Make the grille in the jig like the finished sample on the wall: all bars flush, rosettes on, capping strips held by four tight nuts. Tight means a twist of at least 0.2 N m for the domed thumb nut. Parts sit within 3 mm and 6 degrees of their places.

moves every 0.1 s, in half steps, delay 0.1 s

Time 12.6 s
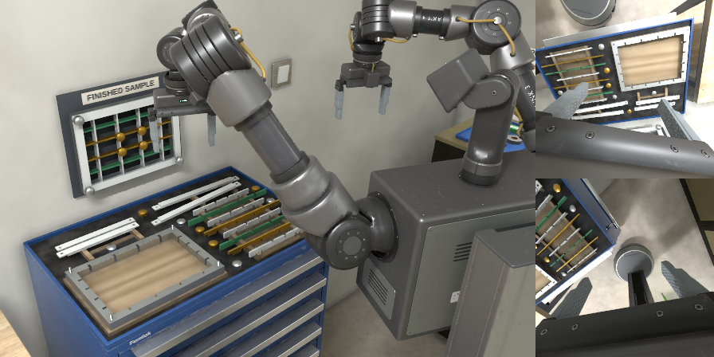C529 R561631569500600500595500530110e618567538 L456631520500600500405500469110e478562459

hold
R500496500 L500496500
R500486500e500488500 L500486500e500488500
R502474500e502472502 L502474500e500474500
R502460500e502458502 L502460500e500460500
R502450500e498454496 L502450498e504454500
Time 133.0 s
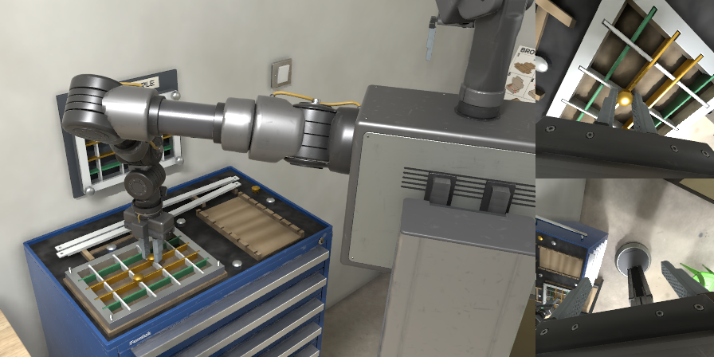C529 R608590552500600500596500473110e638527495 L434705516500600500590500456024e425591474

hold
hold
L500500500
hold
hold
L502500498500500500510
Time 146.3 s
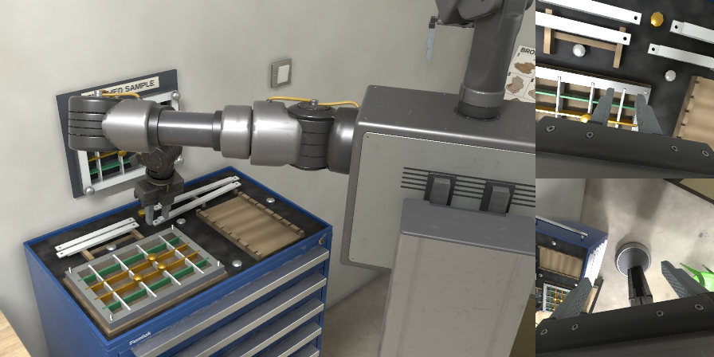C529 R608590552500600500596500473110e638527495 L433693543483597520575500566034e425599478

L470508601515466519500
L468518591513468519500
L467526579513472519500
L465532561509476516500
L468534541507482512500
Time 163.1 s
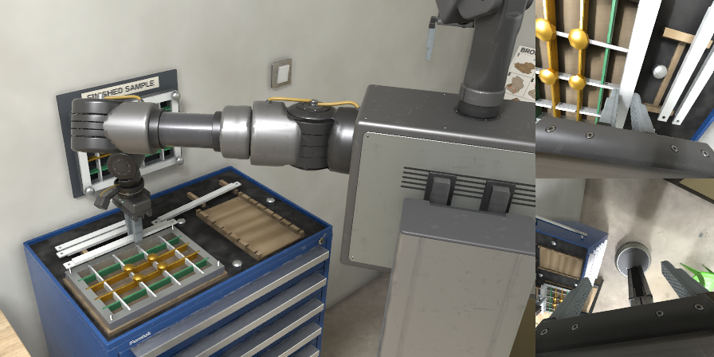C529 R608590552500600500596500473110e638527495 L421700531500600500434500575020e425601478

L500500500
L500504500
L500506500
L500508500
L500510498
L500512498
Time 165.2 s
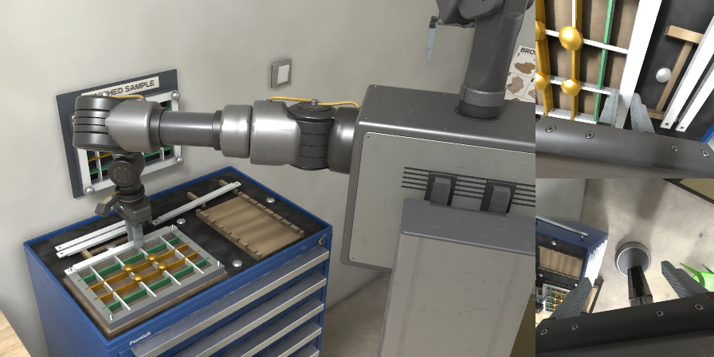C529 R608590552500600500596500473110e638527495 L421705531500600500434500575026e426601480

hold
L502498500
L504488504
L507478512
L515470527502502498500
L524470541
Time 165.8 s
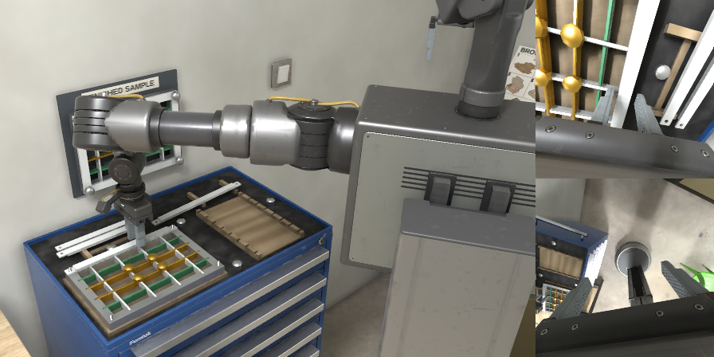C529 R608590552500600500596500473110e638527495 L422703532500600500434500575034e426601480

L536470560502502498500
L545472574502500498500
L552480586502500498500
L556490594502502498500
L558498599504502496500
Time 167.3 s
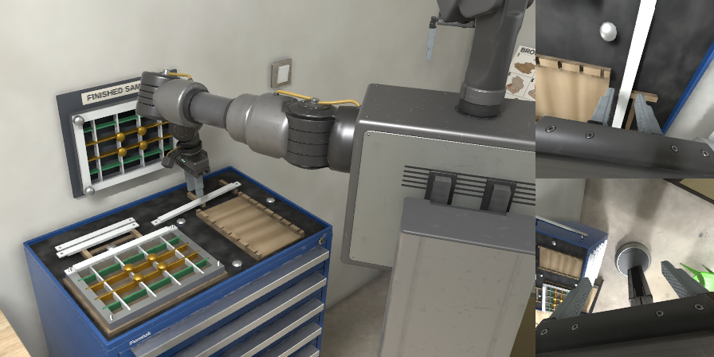C529 R608590552500600500596500473110e639527495 L453700586507600506437499578034e445605527

hold
hold
hold
L500500500
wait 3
L500502498504500496500
L500508498508500492500
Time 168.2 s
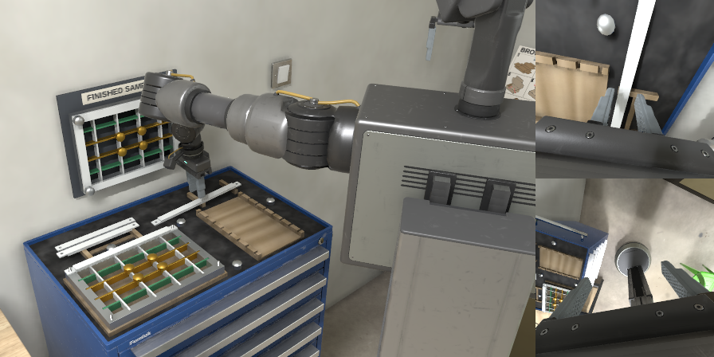C529 R608590552500600500596500473110e639527495 L454701588507600507437499578034e446606528

L498516498510500488500
L500522500510500488500
L500524502511500486500
L502524502510500488500
L504520502506500490500
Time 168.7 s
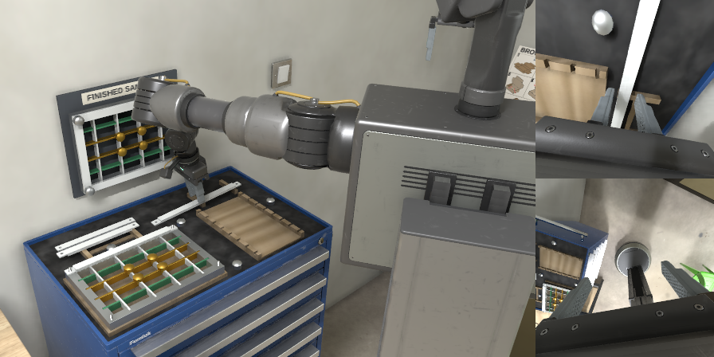C529 R608590552500600500596500473110e639527495 L454706588515598515437498577034e443608523

L504516502504500494500
hold
L502504500
hold
hold
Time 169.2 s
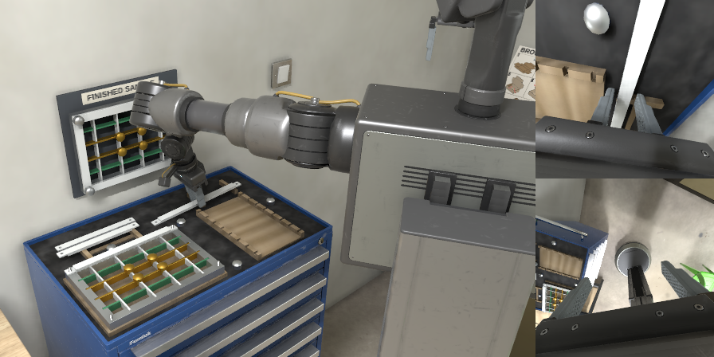C529 R608590552500600500596500473110e639527495 L454709589519596518437498577034e443609522

L500498500
L500498500500500500466
hold
hold
hold
hold
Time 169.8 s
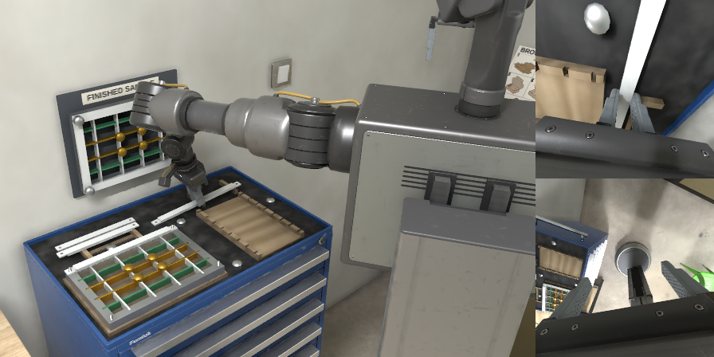C529 R608590552500600500596500473110e639527495 L454709589519596518437498577020e442609522

hold
L500492498
L500478496
L501464486
L499456472500500502500
L498454452498500502500
L495452434
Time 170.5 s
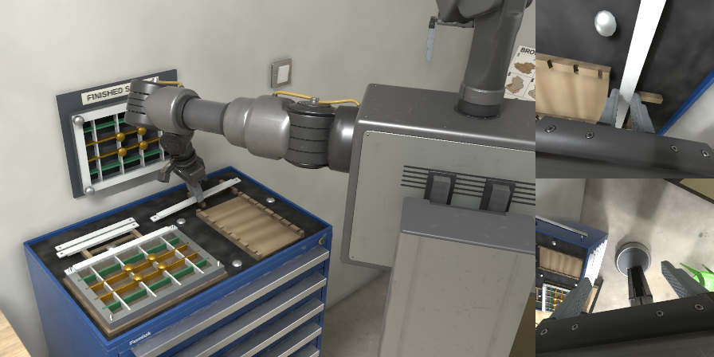C529 R608590552500600500596500473110e639527495 L454704586519597518437498577020e440607518

L494460414498498500500
L494474398498498500500
L493488386496500502500
L493496380496500502500e468490403
L493498382e472490401
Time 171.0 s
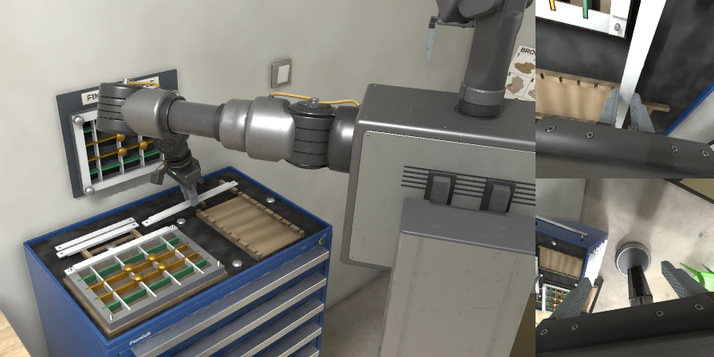C529 R608590552500600500596500473110e639527495 L453696564517597517436498577020e430601498

L493500382498500500500e478492397
L493498382498500500500e484484397
L493500380496498502500e490484400
L493500380e496484398
L493500382498500502500e502480398
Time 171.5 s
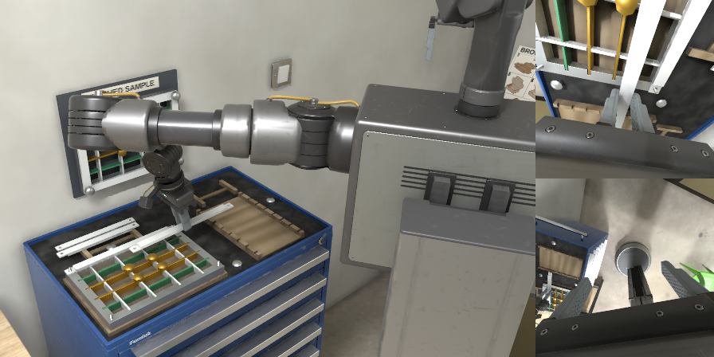C529 R608590552500600500596500473110e639527495 L451696535516598515435499576020e425598473

L493498382498500502500e507478392
L493498382e514476397
L493502388498498502500e518480401
L494508394496500502500e522486413
Re500500500 L496510408
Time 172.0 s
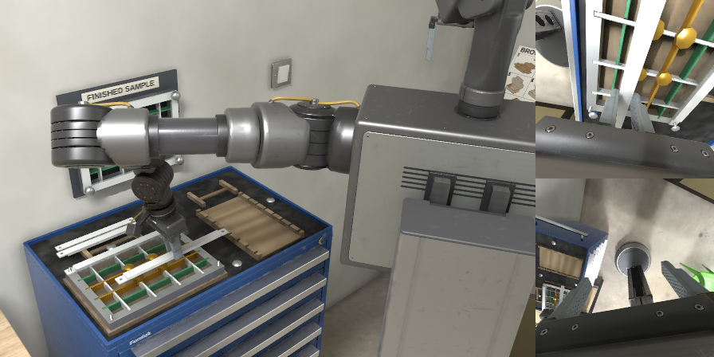C529 R608590552500600500596500473110e639527495 L449696506514598513435499576020e427593447

L495512426498500500500
L494510444498498500500
L498512462
L499508480
hold
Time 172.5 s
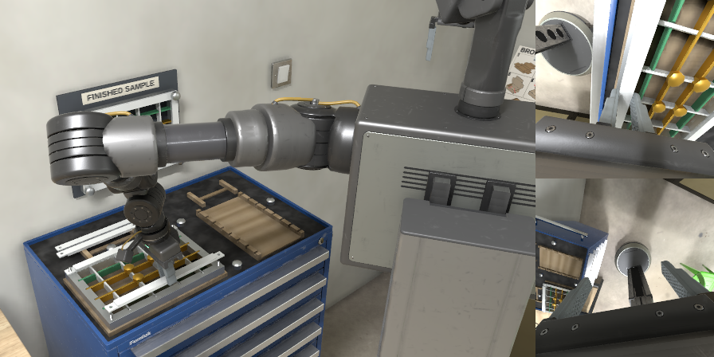C529 R608590552500600500596500473110e639527495 L448699490513598512434500576020e432591434

hold
hold
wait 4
L502500500
L502502500
L502504500
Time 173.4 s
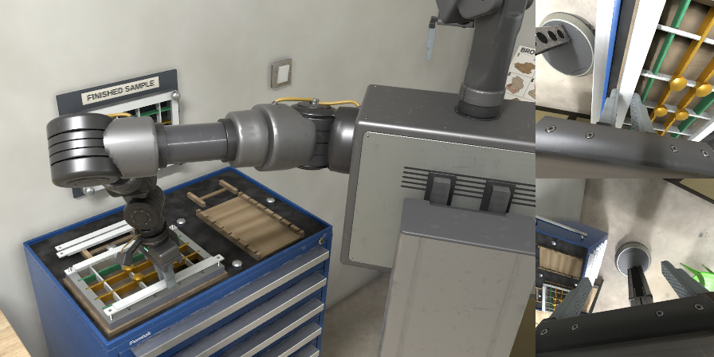C529 R608590552500600500596500473110e639527495 L448700488513598511434500575020e432591433

L500508498500500502500
L500510498
L500512498e500516496
L500512500e500516496
L500512500e500514496
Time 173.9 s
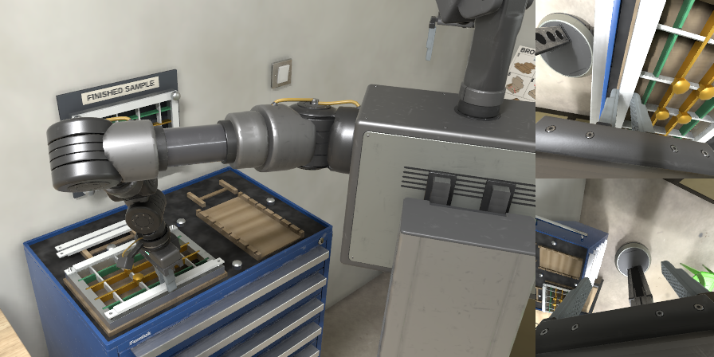C529 R608590552500600500596500473110e639527495 L448702488513599511434500576020e432593433

L502512500e498508504
L502510500
L500510500
L500510498
L500498500500500500500
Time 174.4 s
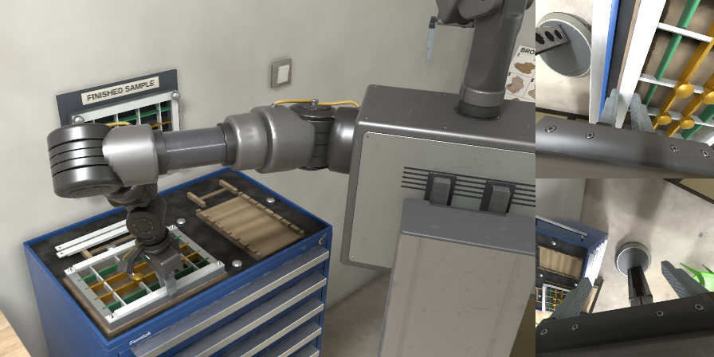C529 R608590552500600500596500473110e638527495 L448705488513598512435499576020e432596433

hold
hold
L500500500
hold
hold
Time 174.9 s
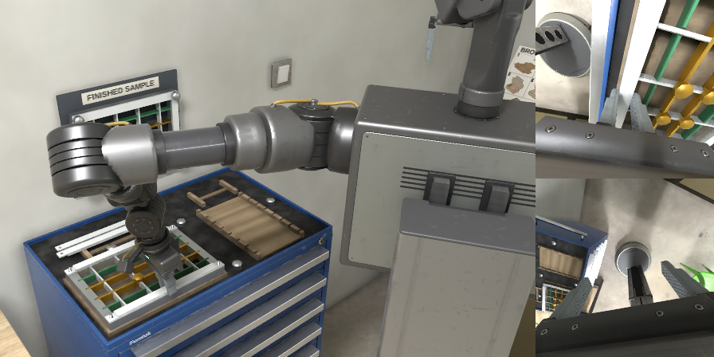C529 R608590552500600500596500473110e638528495 L448705488513598512434500576020e432595434

L500500498500500500514
L500500498
hold
hold
L500498500
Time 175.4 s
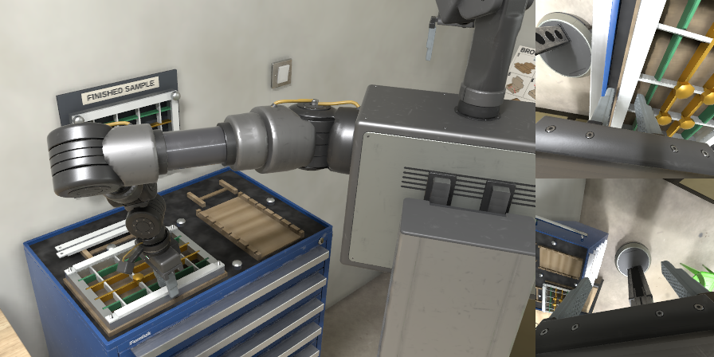C529 R608590552500600500596500473110e638527495 L448705488513598512434500576034e432595433

L496486500
L490472504
L478464511
L465462521
L450460536
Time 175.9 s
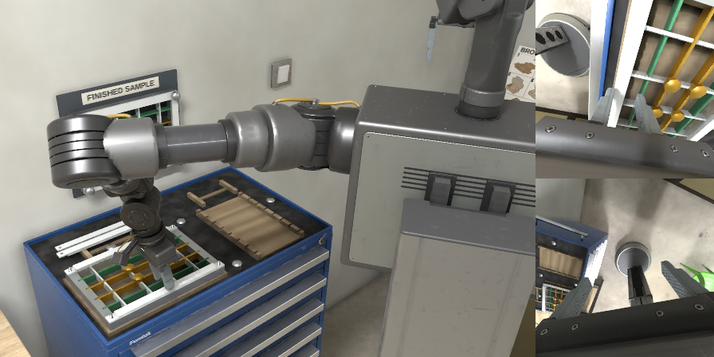C529 R608590552500600500596500473110e638527495 L446700489513598512434500576034e432592433

L436462547
L423474563502500498500e486498543
L415488571
L411496576
L411498576
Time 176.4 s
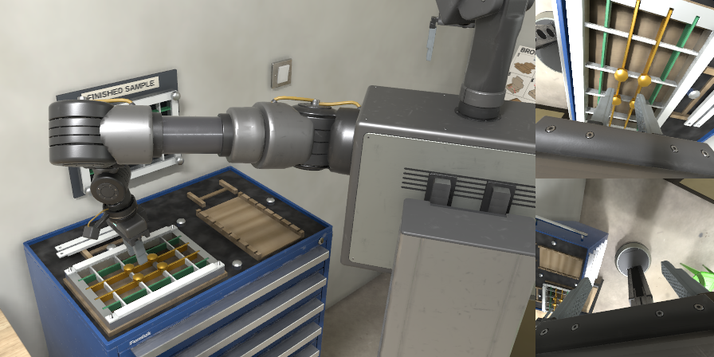C529 R608590552500600500596500473110e638528495 L427693503514598513435500576034e429589442

L411500578502500500500
L413500578
L413502576
L415506577500500500500
L425514569
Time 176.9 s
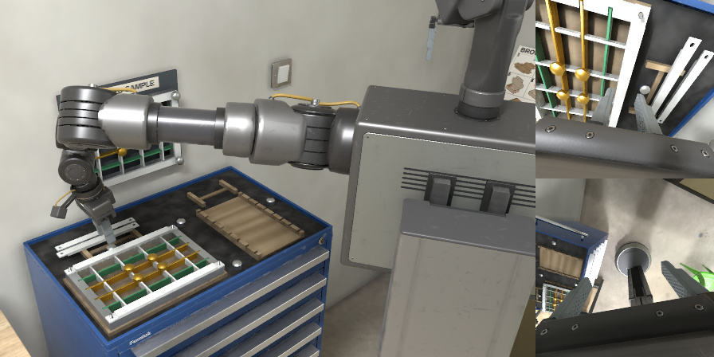C529 R608590552500600500596500473110e638528495 L407693520515598513435500576034e425592465

L435524563
L450530550
L464530537
L481526521502498500500
L492522512
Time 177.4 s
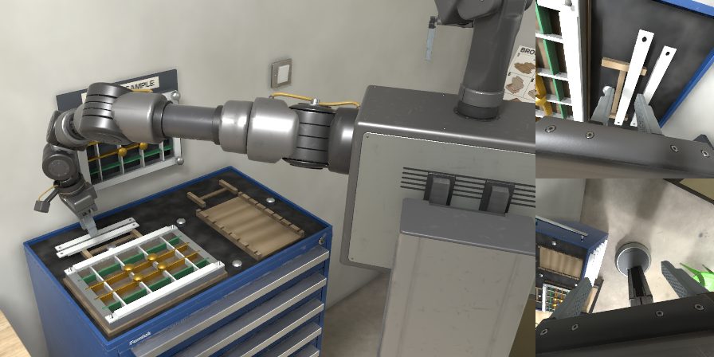C529 R608590552500600500596500473110e638528495 L392699535516598513435500576034e427600489

hold
L500504502500502502500
hold
hold
L500500498
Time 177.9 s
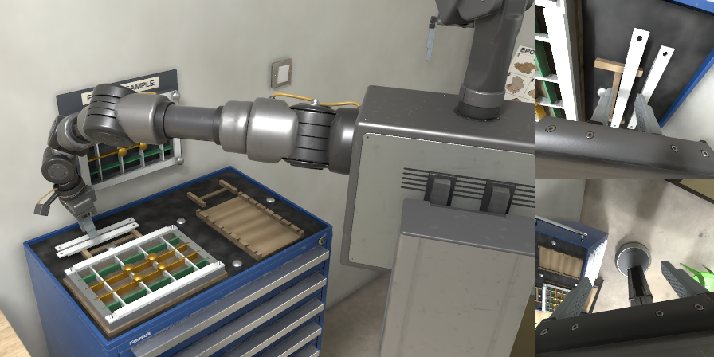C529 R608590552500600500596500473110e638528495 L392701536516598514435500576034e428602492

hold
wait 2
L502506500
L502512502500498500500
L504520504
L502522504
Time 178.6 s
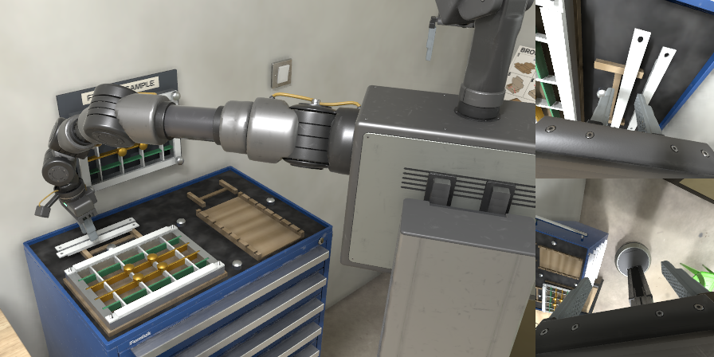C529 R608590552500600500596500473110e638528495 L392703536516598514434500575034e428602493

L504526504
L504524504
L504520502
L504512502
L502506500
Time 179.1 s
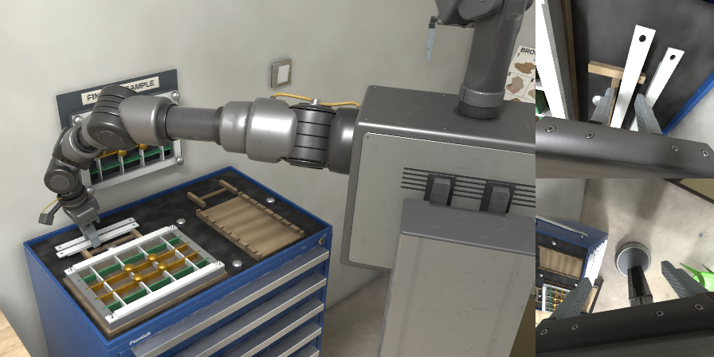C529 R608590552500600500596500473110e638528495 L392708537516598514434500575034e429604495

hold
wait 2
L502500500500500500466
hold
hold
L500498500
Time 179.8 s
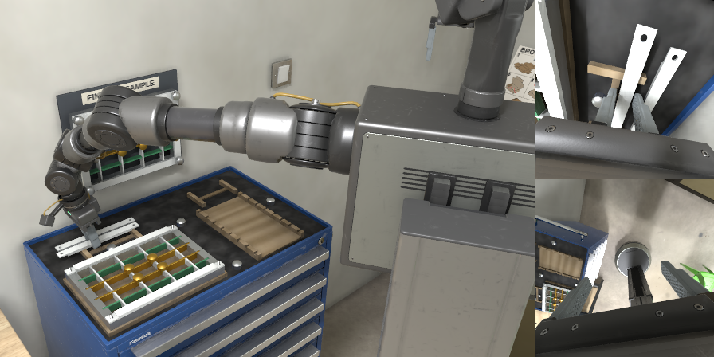C529 R608590552500600500596500473110e638528495 L393709537516598514434500575020e429605496

hold
hold
L500494500500502500500
L502482500500504500500
L504470498500510500500
L510464496500514500500
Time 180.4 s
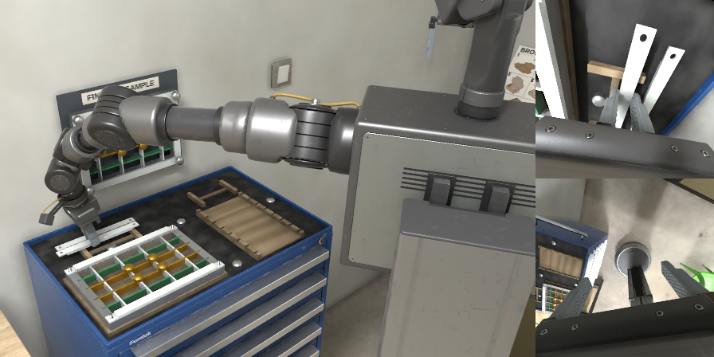C529 R608590552500600500596500473110e638528495 L392708537516598513435500576019e429604495

L520458497500522500500
L530456497500528500500
L540460498500536498500
L548472496500538498500
L556482494500540500500
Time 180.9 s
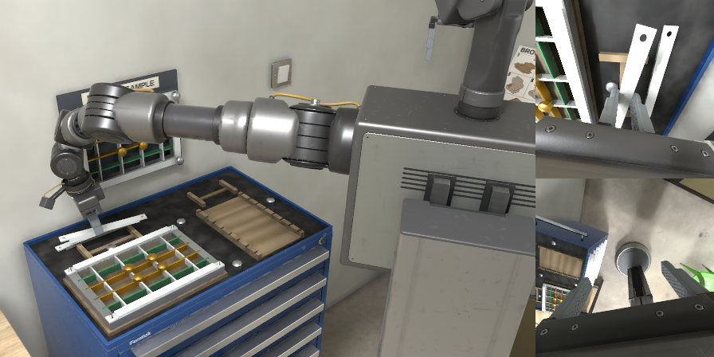C529 R608590552500600500596500473110e638528495 L398698537518598510452499587019e428600491

L560490495500542500500e495496478
L562496495500542500500e497496484
Re502498500 L562498497500542498500e498498492
L562500495498540498500
L562500495498540500500
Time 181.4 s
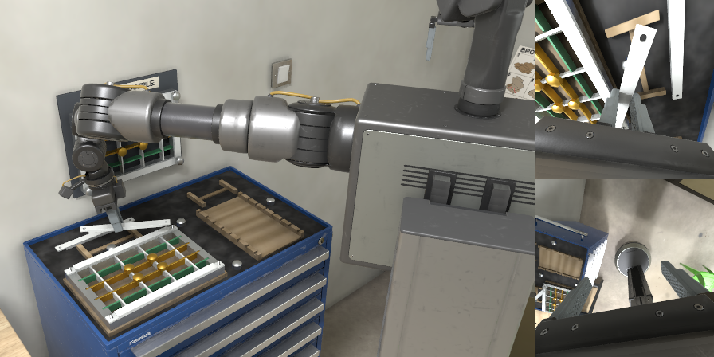C529 R608590552500600500596500473110e639527495 L412696536520598504485499599019e427598486

L560498495500540500500
L560498495500542498500
L560498493500540498500
L560498495500540500500
L560500495500540500500
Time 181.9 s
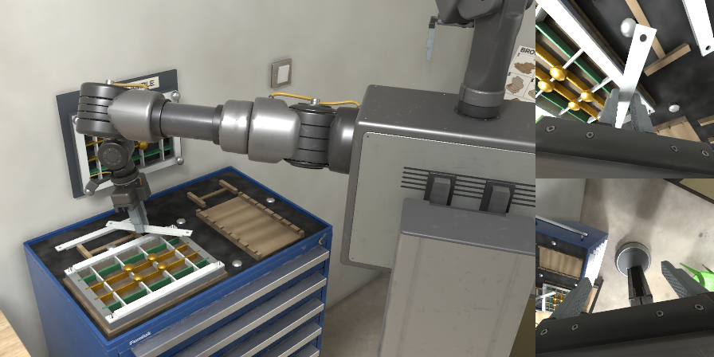C529 R608590552500600500596500473110e638527495 L427696535520598496520500598019e427597486

L560498497500542500500
L560498497500542500500
L560500497500540498500
L560504495498538498500
L558508494498538500500
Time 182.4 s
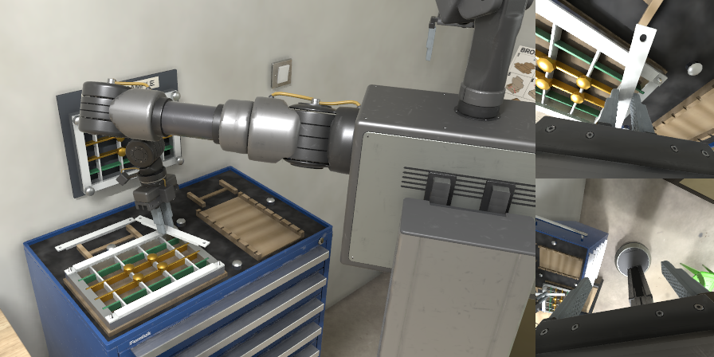C529 R608590552500600500596500473110e638527495 L440696534517598490550500587019e427597488

L552510496500534500500
L544510498500526498500
L534510497500518498500
L524510497500512500500
L516508497500508500500
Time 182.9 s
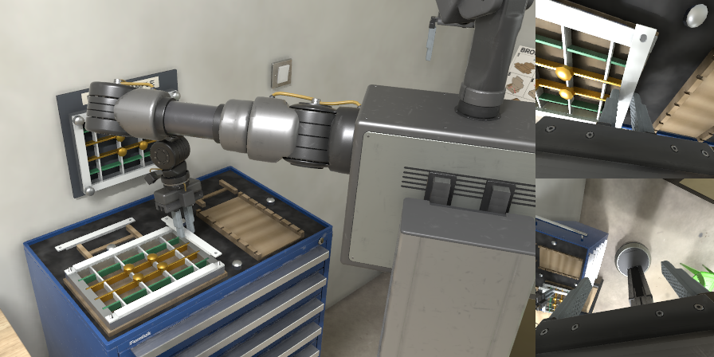C529 R608590552500600500596500473110e638527495 L454699533515598485573500569019e428599493

L506504498
hold
hold
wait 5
L502500500500502500500
L502504500
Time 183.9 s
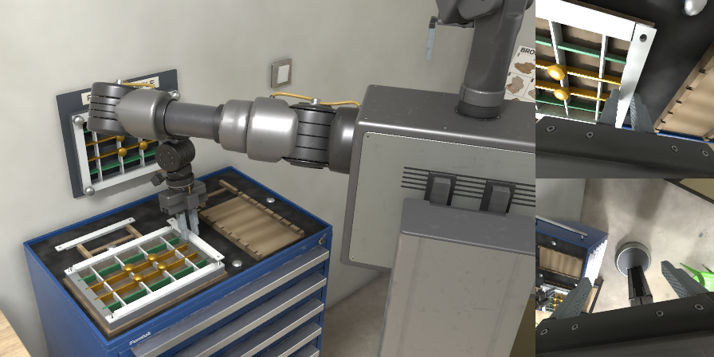C529 R608590552500600500596500473110e638527495 L455700533514598484575500566019e429600495

L502508500
L500512500
L500512500
L500512500
L500510502
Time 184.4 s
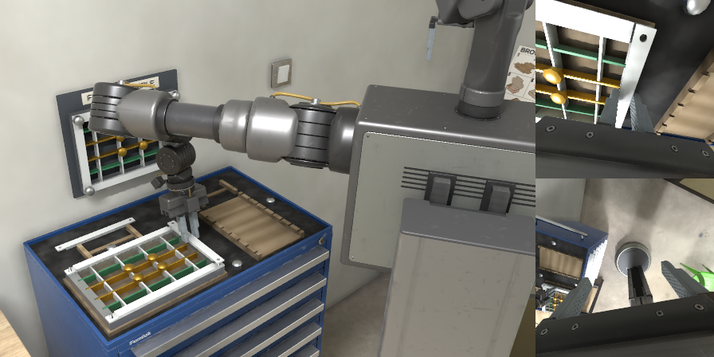C529 R608590552500600500596500473110e638527495 L455702533514598484576500565019e429601496

L500508502
hold
L502502500
L504500498
hold
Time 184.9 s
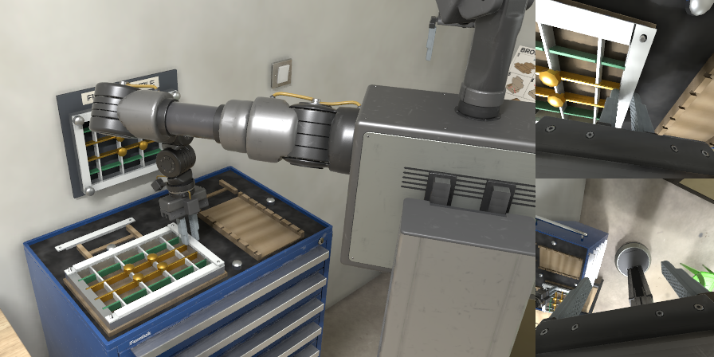C529 R608590552500600500596500473110e638527495 L455704533514598484576500565019e429601497

L504500498
L502500500
L500502500
L500504502
L500508500
L500510500
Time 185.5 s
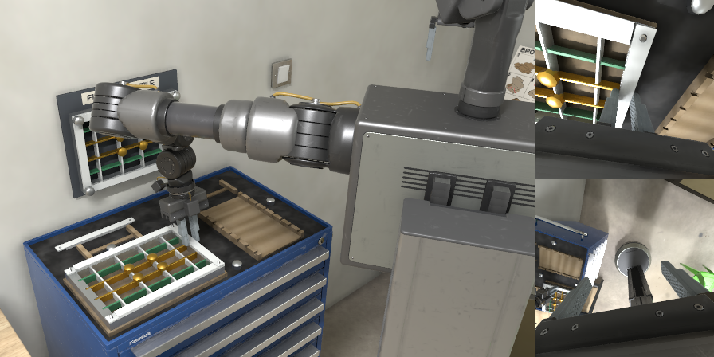C529 R608590552500600500596500473110e638527495 L456705533514598484576500565019e429601497

hold
L500500502500500500500
hold
hold
L500500500
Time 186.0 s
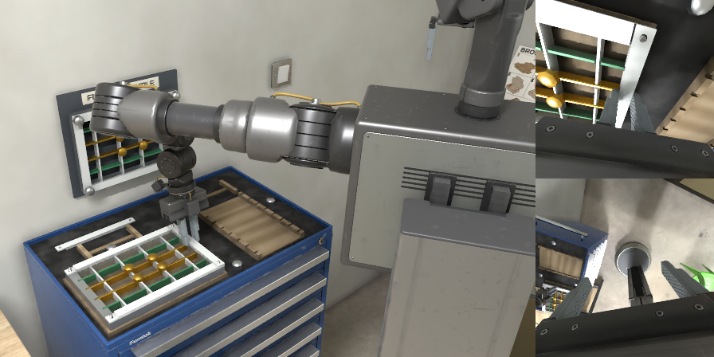C529 R608590552500600500596500473110e638527495 L456705533514598484575500566019e429601497

hold
hold
L502500500500500500515
hold
hold
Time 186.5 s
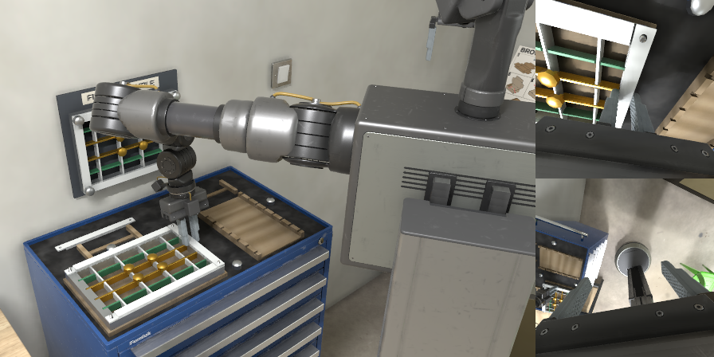C529 R608590552500600500596500473110e638527495 L456705533513598484575500566025e429601497

L500500498
L500500498
L498494500
L494484502500496500500
L484476503500490500500
L476472503500484500500
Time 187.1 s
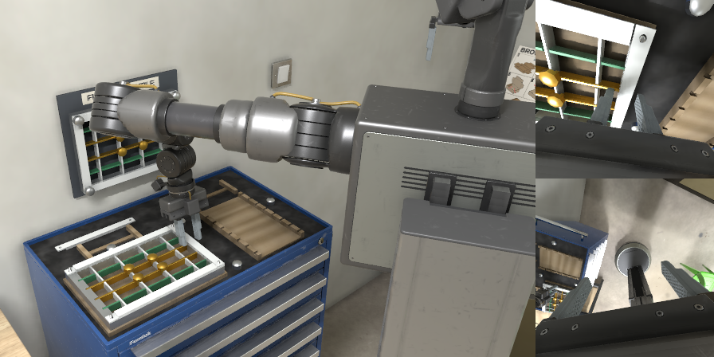C529 R608590552500600500596500473110e638527495 L455703533514598484575500566034e429601496

L464472504500476500500
L454470508500470500500
L444476506500466500500
L438486505500462500500
L434496503500460500500
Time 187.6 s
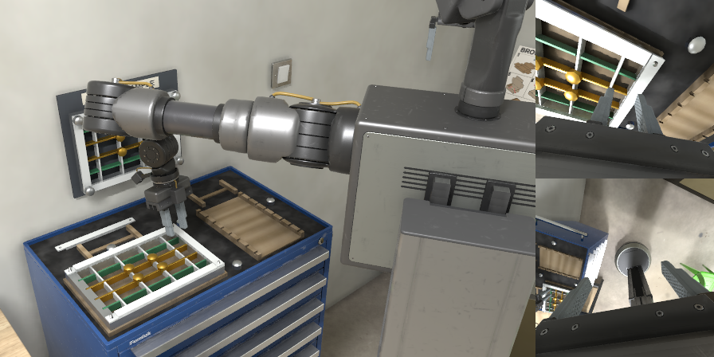C529 R608590552500600500596500473110e638527495 L446697534517598488559500580034e428598491

L432498503500458500500
L432498501500458500500
L432500501500458500500
L432500501500460500500
L432500503500460500500
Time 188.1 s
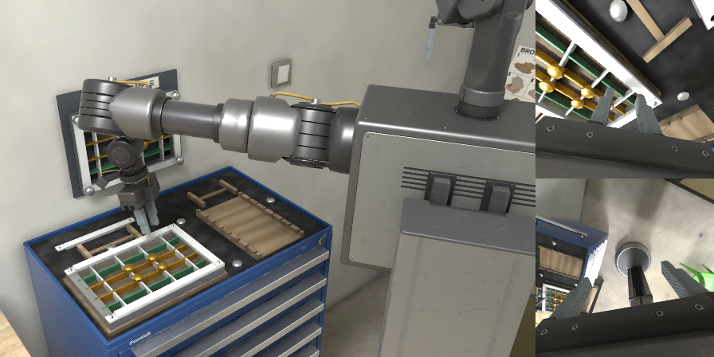C529 R608590552500600500596500473110e638527495 L429696535521598494528500596034e427596487

L432500503500458502500
L430500505500458502500
L432500503500460502500
L432500503500460500500
L432500503500460500500
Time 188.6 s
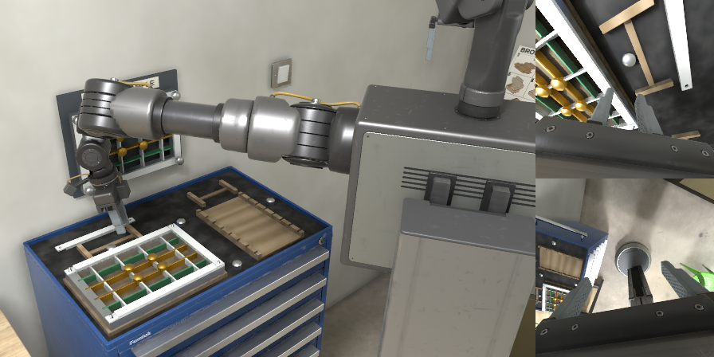C529 R608590552500600500596500473110e638527495 L412696536521598501493500600034e427597489

L432500503500460500500
L432504507500458502500
L435510511500458502500
L439518517500460502500
L447524524500462502500e524548555
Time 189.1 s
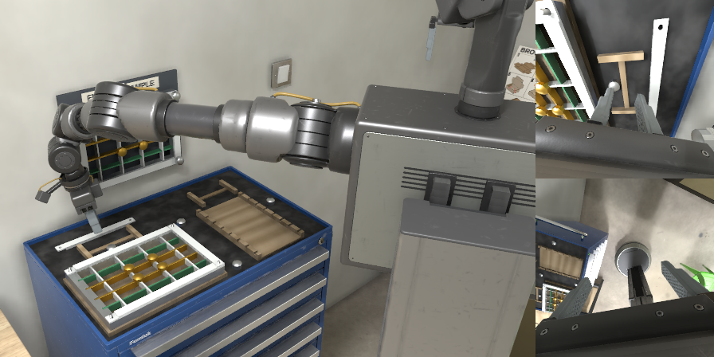C529 R608590552500600500596500473110e638527495 L395697537520598508458500591034e429602496

L455526528500468502500e526550553
L465526529502474500500e524554541
L477524523502482500500e523554531
L485520517500488502500
L494512512500492502500
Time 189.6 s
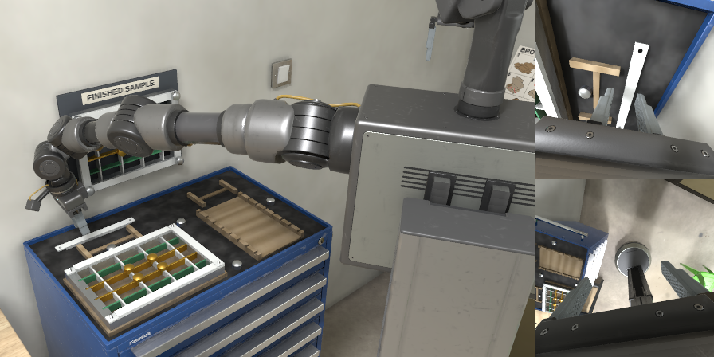C529 R608590552500600500596500473110e639527495 L384703543517598513437500577034e435616508

hold
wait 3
L500500500
hold
hold
hold
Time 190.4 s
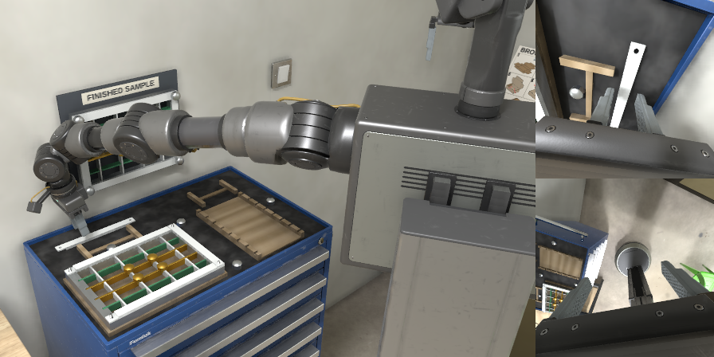C529 R608590552500600500596500473110e639527495 L383705544516598514434500575034e437619510

L500504500
L502512500
L504518502
L504522504
L504524504500502500500
L502524504
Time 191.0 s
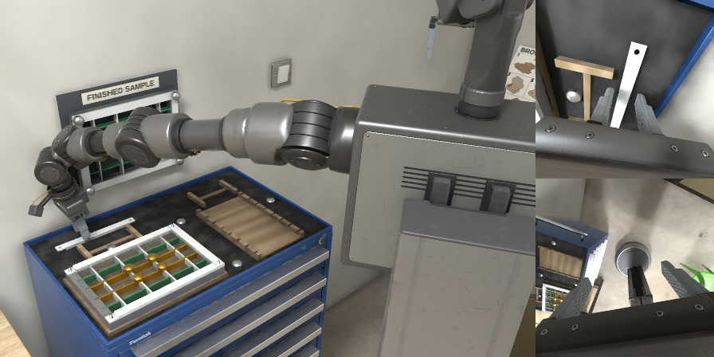C529 R608590552500600500596500473110e639527495 L384707545516598514434500575034e438622510

L504520502
L502514502
L502506500
hold
hold
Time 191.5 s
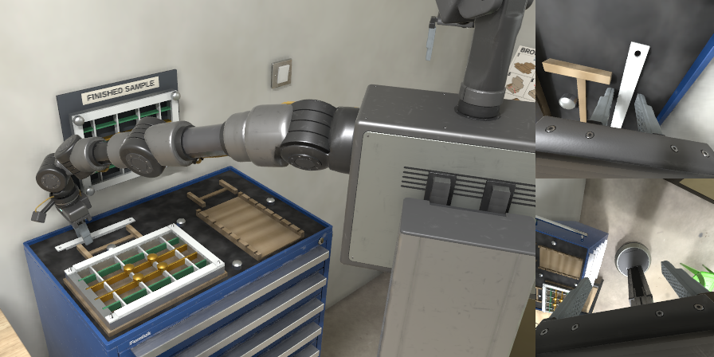C529 R608590552500600500596500473110e639527495 L384712546516598514435500576035e440627510

hold
L500500500500500500466
hold
hold
hold
hold
